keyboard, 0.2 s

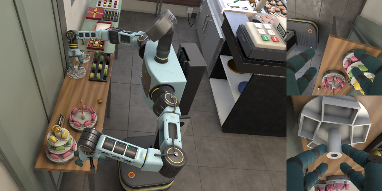R -341 1146 1288, 12 85 -52, 98 0 22, 21, tips 19 -19 131, 19 19 132, -19 18 132, -19 -19 131. L -120 961 510, -6 98 20, -96 0 -28, 63, tips 19 40 131, 19 -40 131, -19 -40 131, -19 40 131. Base. Camera 1203, 8 73 68, 99 -11 0

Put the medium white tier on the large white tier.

R> r1 x16 middle 0 -3 -1 ring 0 3 -1
